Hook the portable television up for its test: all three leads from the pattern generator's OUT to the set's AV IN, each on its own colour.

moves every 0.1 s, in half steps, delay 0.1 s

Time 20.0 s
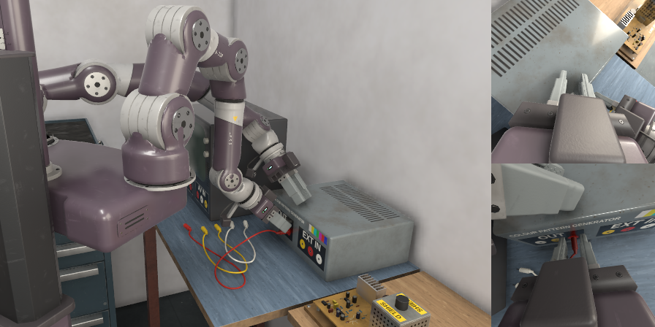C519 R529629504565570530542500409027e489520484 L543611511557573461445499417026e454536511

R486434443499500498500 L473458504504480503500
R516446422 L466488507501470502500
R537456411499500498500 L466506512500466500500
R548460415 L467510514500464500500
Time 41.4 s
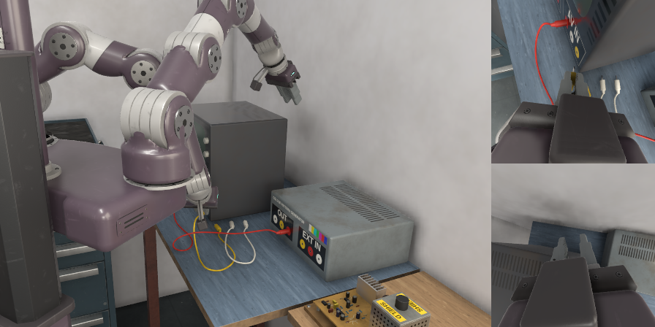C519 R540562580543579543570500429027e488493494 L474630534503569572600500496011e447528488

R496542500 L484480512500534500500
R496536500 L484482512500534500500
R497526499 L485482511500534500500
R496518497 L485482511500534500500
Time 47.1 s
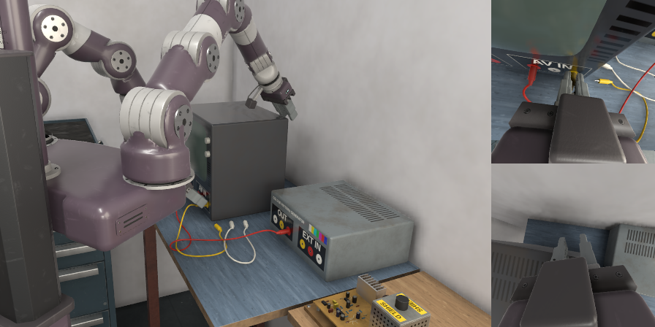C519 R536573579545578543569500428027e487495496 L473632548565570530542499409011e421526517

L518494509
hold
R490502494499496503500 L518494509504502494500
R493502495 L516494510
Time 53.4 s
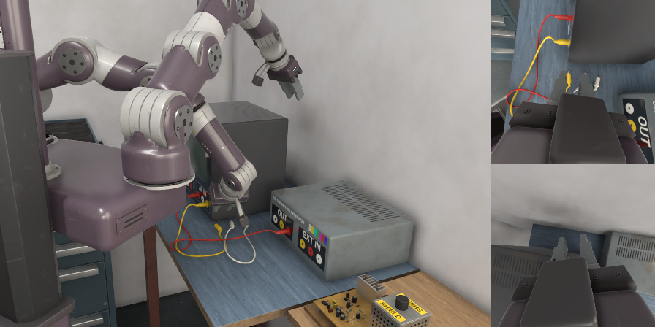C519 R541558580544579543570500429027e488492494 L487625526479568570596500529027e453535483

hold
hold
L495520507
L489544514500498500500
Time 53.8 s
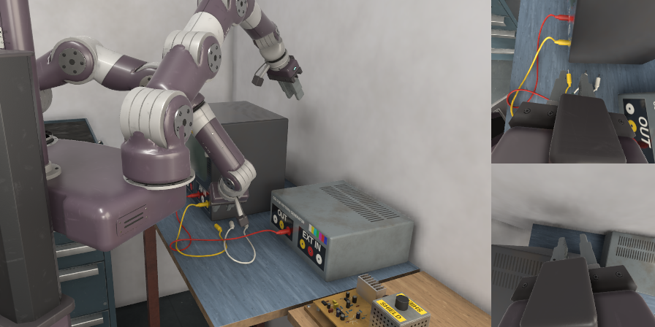C519 R540557580545579543570500429027e488492494 L487625527479568570596500528027e453535483

L488556517
L490554516
L493542508
L496530502499500498500
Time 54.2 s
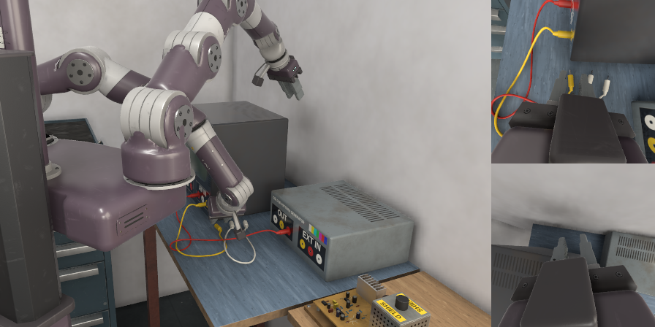C519 R541558580544579543570500429027e488492494 L485637530478568570595501530027e453545485

L497522499
L497514499
L497506499
hold
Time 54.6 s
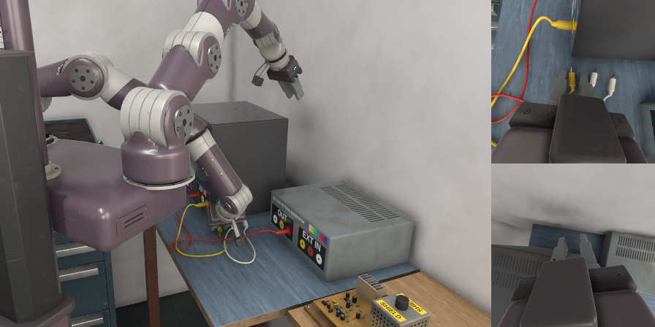C519 R541557580545579543570500429027e488492494 L485642530478568570595500530027e454550486

L497498499
hold
L497498499500500500473
hold
hold
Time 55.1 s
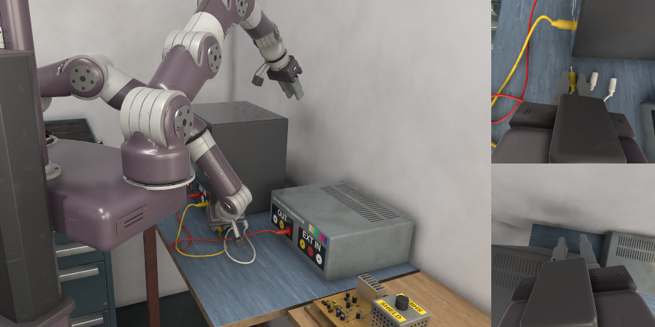C519 R541557580544579543570500429027e488492494 L485642530478568570595500530011e454550486

hold
hold
hold
R508512480502504499500 L499472498502502499500
R522530458502508499500 L503448496502504499500
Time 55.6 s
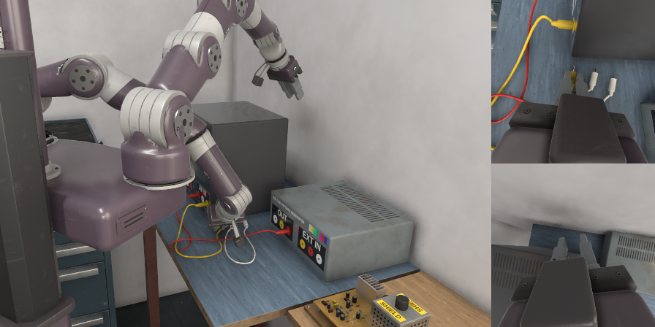C519 R541558580545578543570500428027e488492494 L485641530478568570596500529010e454550486

R534540442503510496500 L510446493500514500500
R542550431503514496500 L517454490500524500500
R541558427503516496500 L520468486500530500500
R537564429503514496500 L522480485500534500500
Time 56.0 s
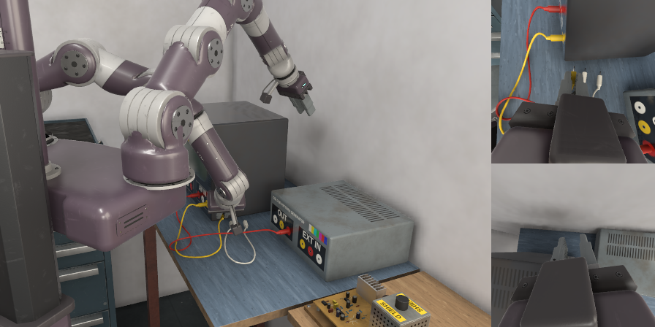C519 R550568566550577540563500422027e491490490 L488631528488568572599500516010e453538484

R531568430501514497500 L524484484500536500500
R527570432503514496500 L524486482500536500500
R527570432502514495500 L524486482500536500500
R525570432502514495500 L523484483499536498500
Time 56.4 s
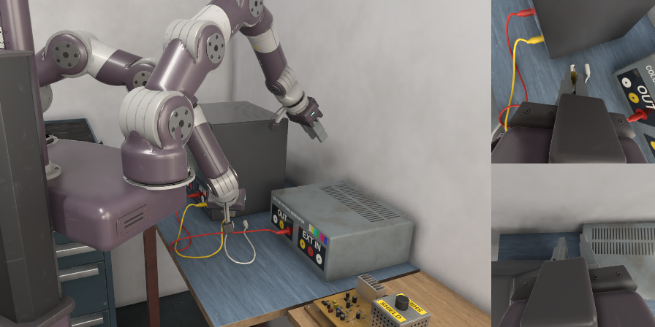C519 R557584551556575536554500416027e496492488 L494628525508568573599500489010e450532481

R527570432503516496500 L522484481499536498500
R525568432503514496500 L524486480500536500500
R521558446503512496500 L524486482500536500500
R514550460501508497500 L524484480500536500500
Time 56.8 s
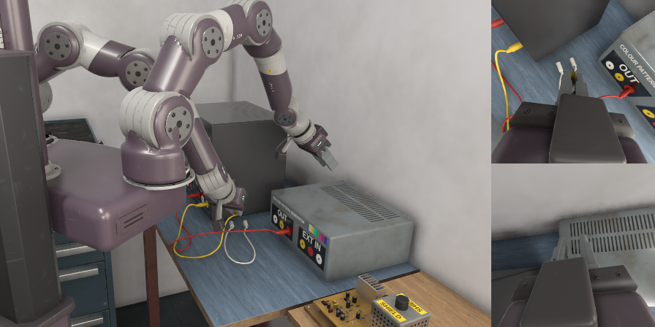C519 R563600536561573531545500411027e501501485 L500625521528568568592500461010e447527480

R506540475499506498500 L522484481499536498500
R499532489 L522484481499536498500
R496518497 L522484481500536500500
R497504499502500499500 L523486478500536500500
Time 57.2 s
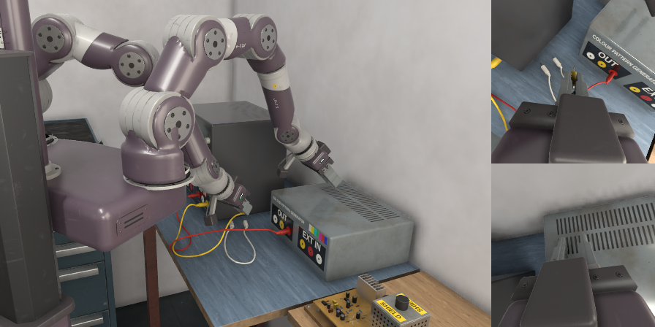C519 R565609532563572528542500409027e504509486 L506621516548568555575500434010e443523482

L522486476499534498500
L522484476499534498500
R497496499e501500502 L521484479500536500500e476496514
L517486481500534500500
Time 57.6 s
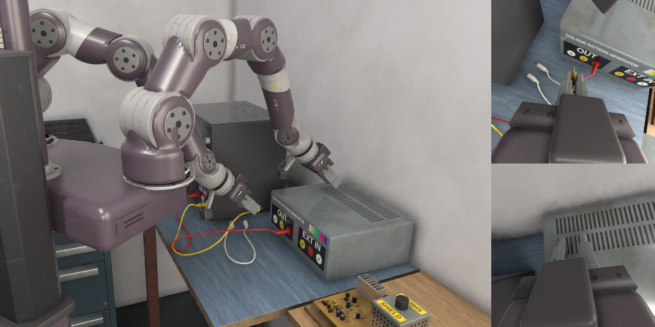C519 R565609532563572529542500409027e504509486 L512618511561568540555500417010e439521484

L515488484499526498500
L510490489500518500500
L503494492500510500500
hold
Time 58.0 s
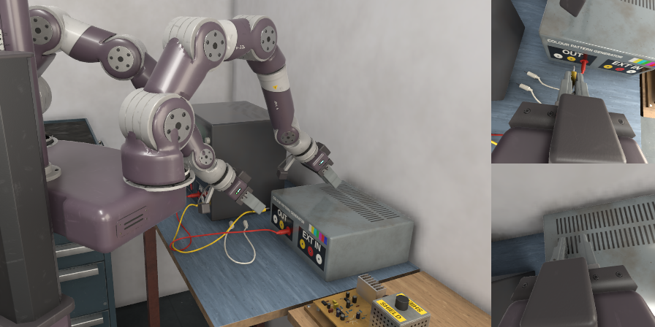C519 R565609532563572529542500409027e504509486 L514617508567568531542500409010e436521486

hold
hold
R497502499 L503520507500500500500
R497506499 L509540514499502503500
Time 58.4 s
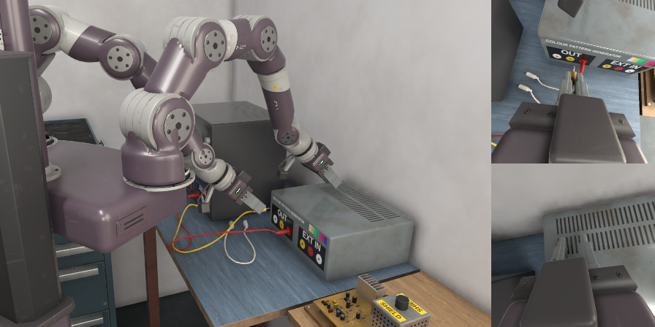C519 R565609532563572529542500409027e504509486 L515617508567568531542500409010e436521486

R498508501 L512552516
R497506499 L514554515
R497506499 L513544514500500500500
R497506499 L512530512
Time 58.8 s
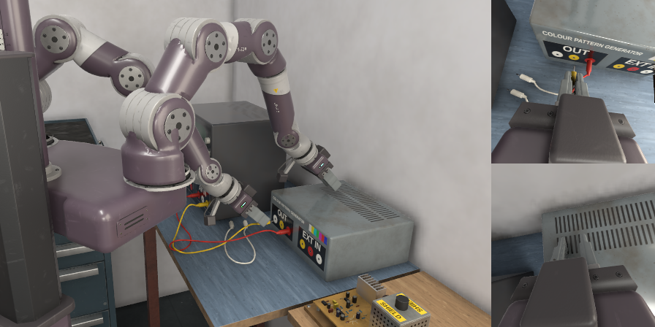C519 R565611532563572529542500409027e504511486 L518629512566569530541500409010e440531489

R497506499 L516514510500502500500
R497506499 L518502509
R497508499 L514498507
R497508499 L513496505
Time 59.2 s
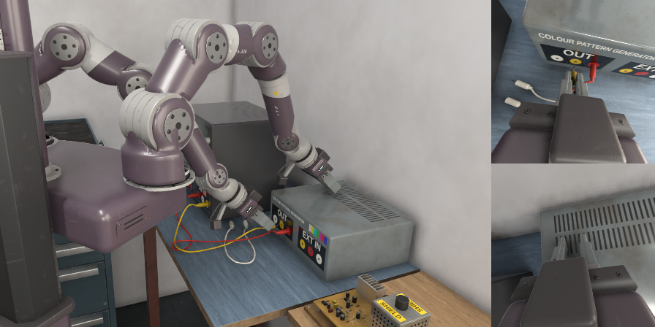C519 R565613532563572529542500409027e505512487 L522632515566569529541500409010e443536490

R497506499 L512496503
R496508497 L511498504
hold
L503498501
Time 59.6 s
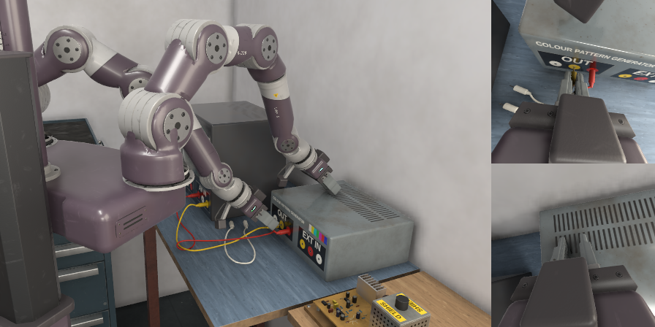C519 R565614532564571529542500409027e505514487 L524632516566569529540500409010e444537491

hold
hold
R497512499 L506498504
R497516499 L512498506
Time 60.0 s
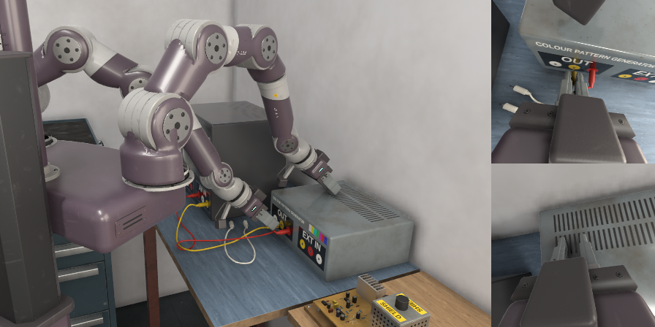C519 R565614532564571529542500409027e505514487 L524632516566569529540500409010e444538491

R496520497 L514498507
R498524496 L518496509501498497500
R498528496 L520496508
R496532497 L522496509502500495500
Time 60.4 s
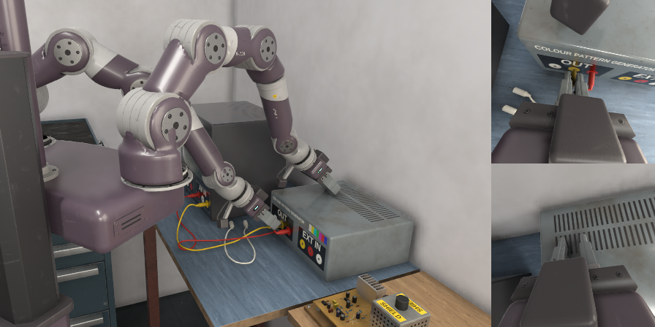C519 R565614532565570530542500409027e505515487 L526632516565570529541500409010e446538492

L526496512
L530496512
hold
L522494509
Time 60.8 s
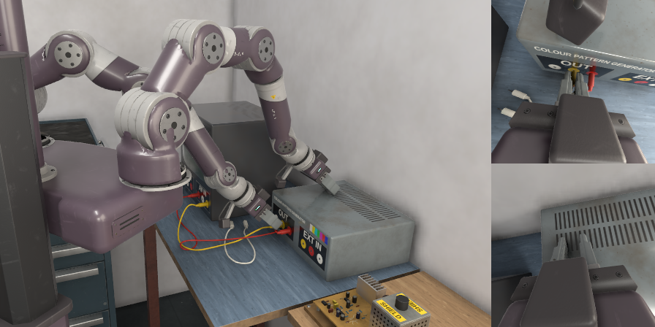C519 R565614532566569530542500409027e505515487 L527632517566570529541500409010e446539492

L520494508502500495500
hold
hold
L522496509
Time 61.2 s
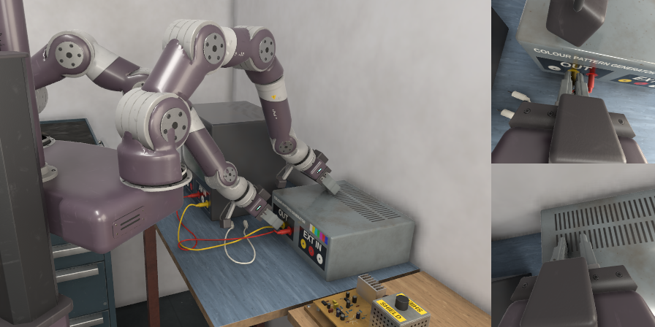C519 R565614532566569530542500409027e505515487 L527632517566569529541500409010e446539492

L525496510
hold
R501532497
L521496508
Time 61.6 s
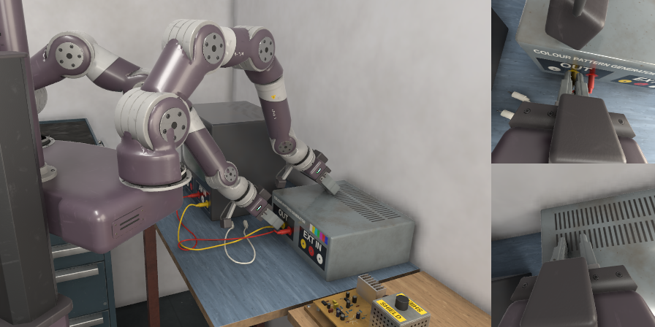C519 R565614532566569530542500409027e505515487 L528632517566569529541500409010e447540492

L519496507
L513496505
L508496503501500497500
L503498501500500500500
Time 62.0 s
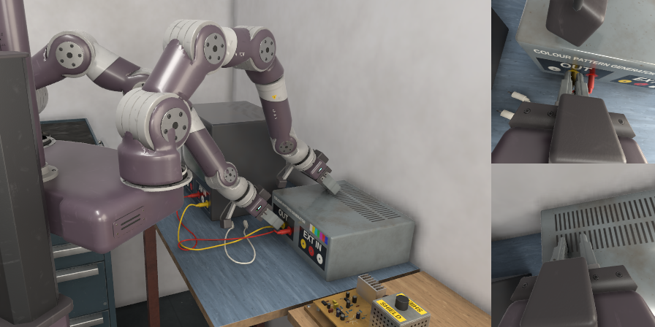C519 R565614532566569530542500409027e505515487 L528632517566569530541500409010e446539492

L497498499
hold
hold
L500500500
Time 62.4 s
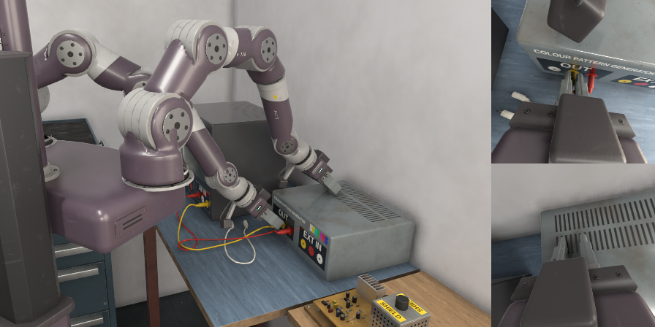C519 R566614532566569530542500409027e505515487 L528632517566569530541500409010e446539492

hold
hold
hold
L501500502
hold
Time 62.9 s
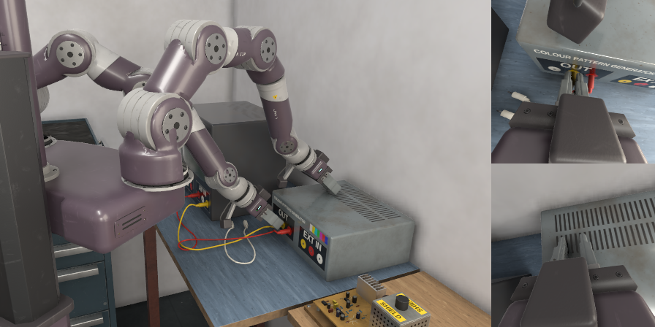C519 R566614532566569530542500409027e505515487 L528632517566569530541500409010e446539492

hold
hold
L501500502500500500517
hold
hold
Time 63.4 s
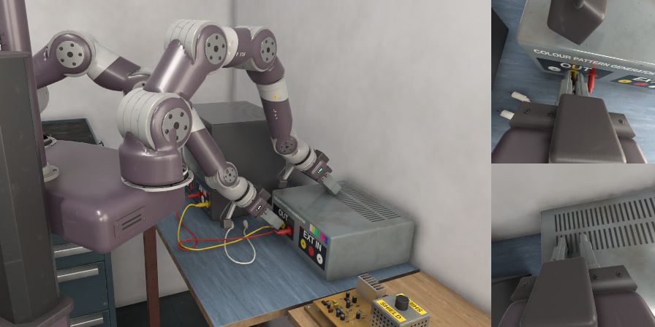C519 R565614532566569530542500409027e505515487 L528632517566569530541500409012e446539492

hold
L503502501
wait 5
L504504503
L506504504498500501500
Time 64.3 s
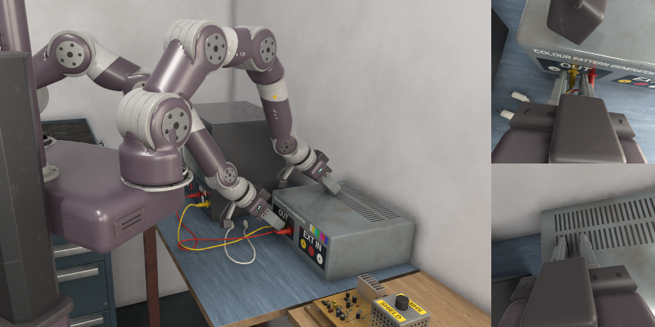C519 R565614532566569530542500409027e505515487 L528632517566569530541500409027e446539492

hold
hold
R496528495 L500498500
R495508494495500509500 L495480498
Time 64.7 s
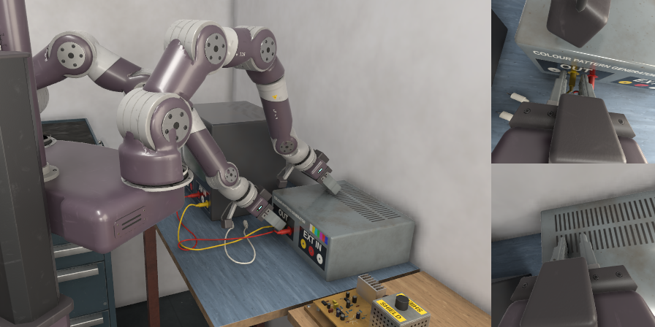C519 R565614532566569530542500409027e505515487 L528632517566569529541500409027e446540492

R495484494496500511500 L487458495503498501500
R498456496 L472442491503496501500
R496432497500500504500 L458438491502492499507
R492424497 L459458502502480499500
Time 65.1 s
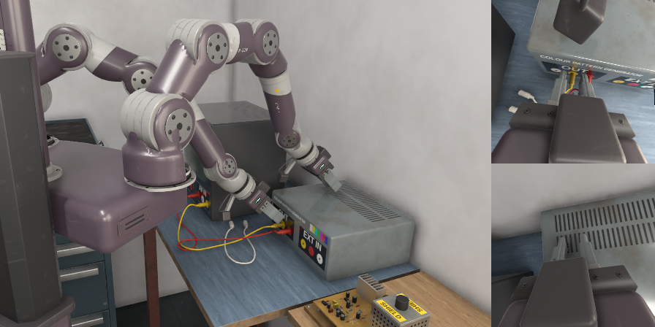C519 R566610532562573528542500409027e504509486 L526625517565569531542501409027e444531491

R495426498499500503500 L468486517500470500500
R499438498 L475504527500464500500
R502454499 L478508528502464499500
R500474500 L477508526502464499500
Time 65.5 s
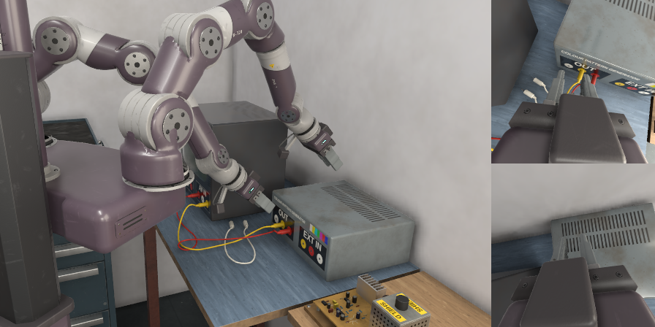C519 R565594531560575528542501409027e501495482 L518620520557569545562500421034e445524488

R497488499 L475506526502464499500
R495496498 L474506524502466499500
L474506524502466499500
L476506525502466499500
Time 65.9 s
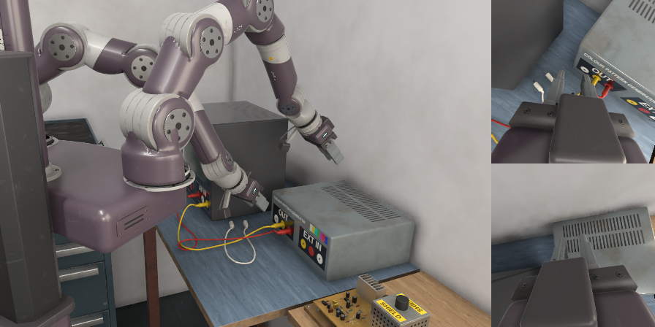C519 R565592531560575528542501409027e501495481 L514622525545568558579500438034e448526487

L476508525502464499500
L475506523502466499500
L476504520502470499500
L481504516502476499500
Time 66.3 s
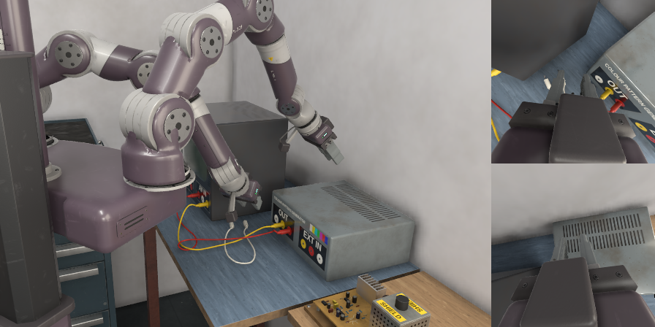C519 R565592532560575528542501409027e501495481 L509623531529567568592500461034e451529487

L485502511502482499500
L491500504
L496500500
L497498499500500500500
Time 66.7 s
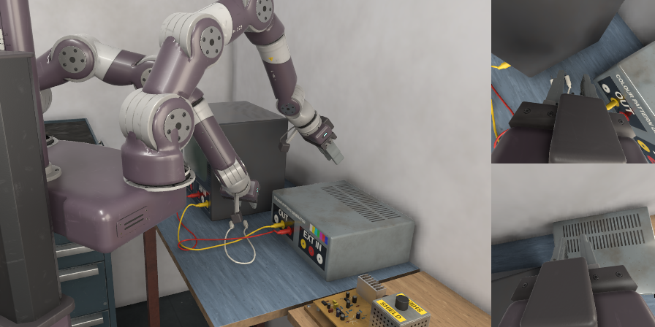C519 R565592532560575528542501409027e501495481 L506624533519567572597500474034e452531487

hold
hold
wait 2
L496498497
L494496496
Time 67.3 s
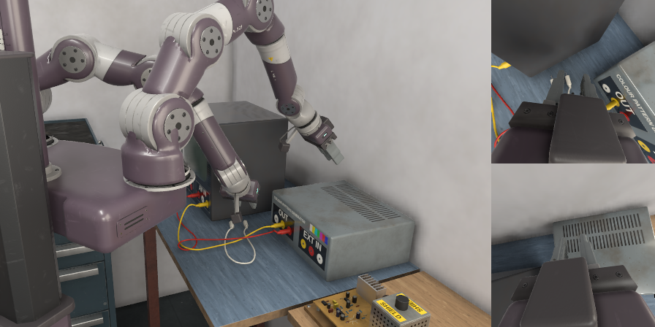C519 R565592532560575528542501409027e501495481 L506624533519567572597500474034e452531487

hold
hold
L498502501
L499522507
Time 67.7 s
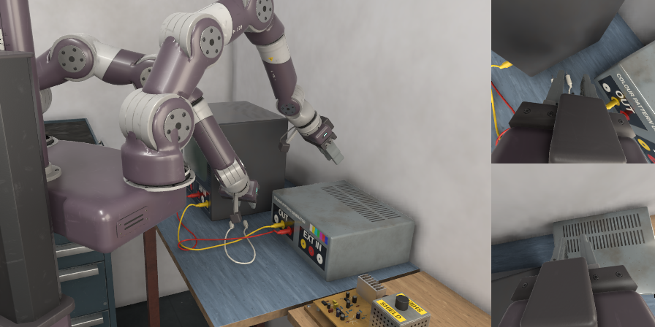C519 R565592531560575528542501409027e501495481 L505624533519567572597500474034e452531486

L499544512
L498554514
L497554512502500499500
L497544508
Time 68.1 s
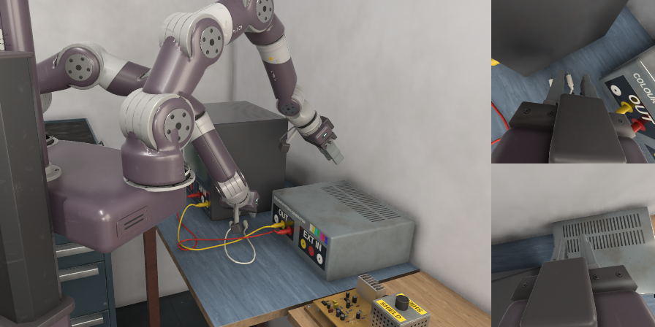C519 R565592532560575528542501409027e501495481 L506634536519567572597501474034e453539488

L496532502
L497520499
L497514499
L497506499
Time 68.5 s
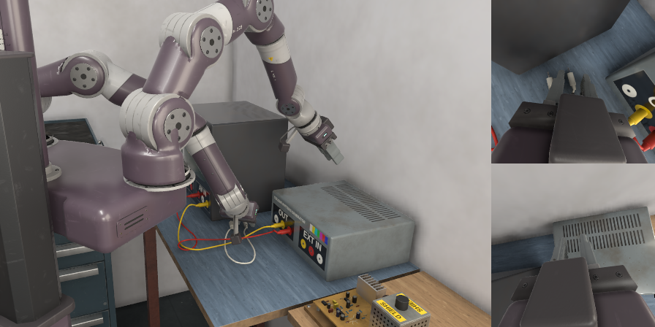C519 R565592531560575528542501409027e501495481 L506641536519566573597501474034e454547489

L497502499
hold
L497498499500500500466
hold
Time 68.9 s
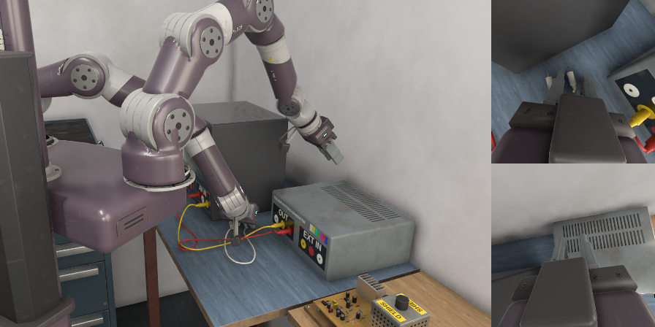C519 R565592532560575528542501409027e501495481 L506642536519566573597500474033e454548489

hold
hold
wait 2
R492502502499490498500 L497472499
R487504506499480498500 L499446498499504498500
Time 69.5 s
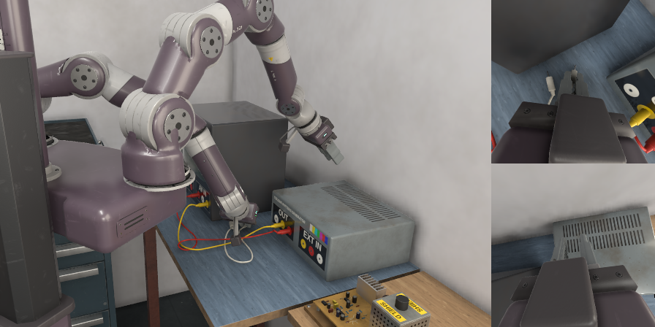C519 R565592532560575528542501409027e501495481 L506642536519566573597501474011e454548489

R483506506502474499500 L503440492499514498500
R478510506502468499500 L505446487500524500500
R475512508501466497500 L507458481500530500500
R477512507499466498500 L508468480500534500500
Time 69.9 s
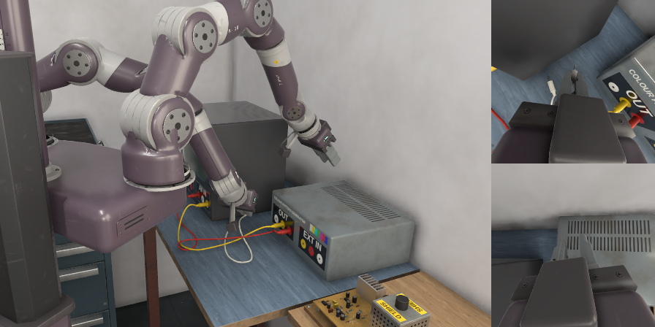C519 R562594533554574540558501419027e500497477 L507630535527566570593500464011e452535489

R482512504499470498500 L507476483500532500500
R483510501499476498500e496516487 L506482484500526500500e478482504
R478510506500474500500 L506482484500524500500
R475514508500470500500 L507478483500530500500
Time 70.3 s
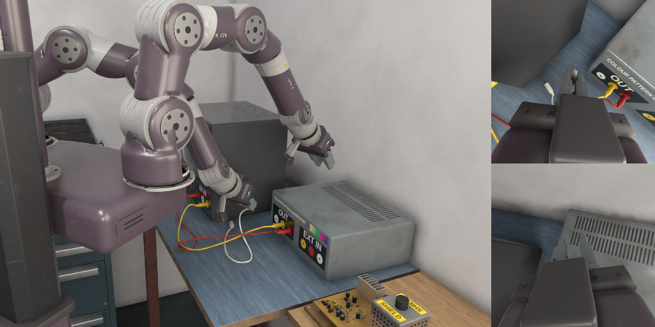C519 R558597534546573551575499434027e497504471 L508625531543566562582500443011e447528489

R472516507502466499500 L508476480500534500500
R472514507502464499500 L507474477500536500500
R471512505500464500500 L506474475497536499500
R471514505500464500500 L507474477497536499500
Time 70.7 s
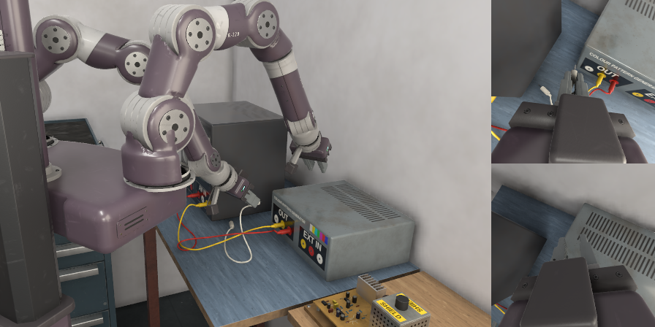C519 R553601536530573562590499457027e505502473 L511619526558566547563500422011e440522492

R473514504502466499500 L508476479500534500500
R477516502502470499500 L505480482500528500500
R480518501502476499500 L503486488500520500500
R487524502502484499500 L501490493
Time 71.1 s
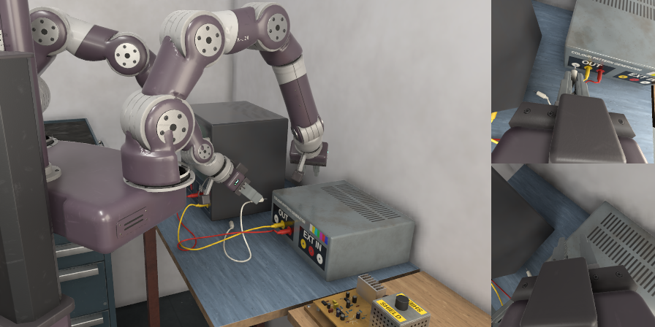C519 R548604537514572568598500480027e510505474 L513615521567566532543500410011e435519494

R494526501500492500500
R496516500500496500500e515510508 Le498500501
hold
hold
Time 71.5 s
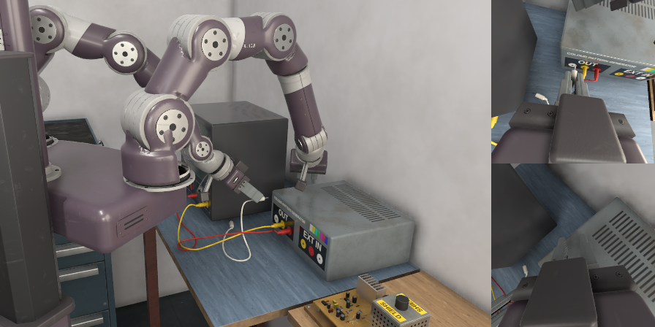C519 R547609537510572569599500486027e513507475 L513614521568567531541500409011e435519494

hold
hold
R497502499 L500520500499502498500
R497506499 L504544503
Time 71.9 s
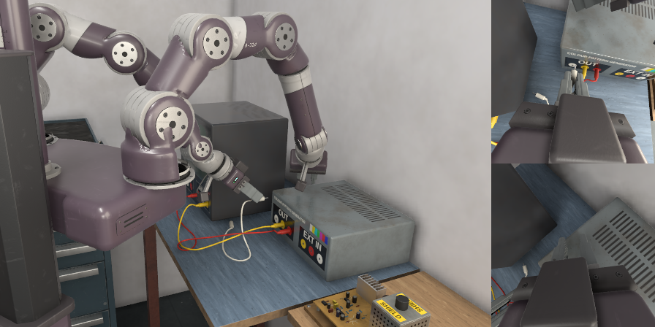C519 R546609537510572569599500486027e513507475 L513614521568566531541500409011e435519494

R499508498 L507558505501502497500
R500508500 L509560505
R497506499 L508550503501502497500
R496506500 L511536504
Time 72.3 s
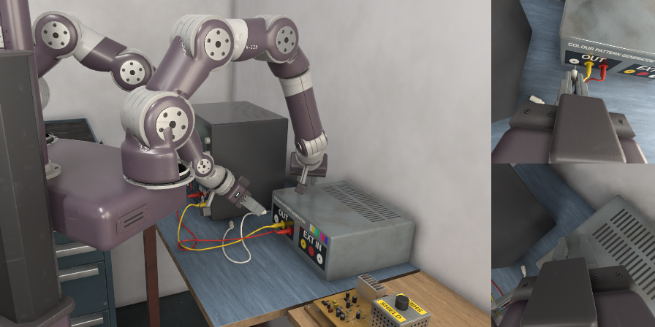C519 R547611537510572569599500486027e513509476 L515626522569566530540500408011e438530495

R496506500 L513520505500502500500
R497506499 L519506507
R497508499 L517500507
R497508499 L512498506
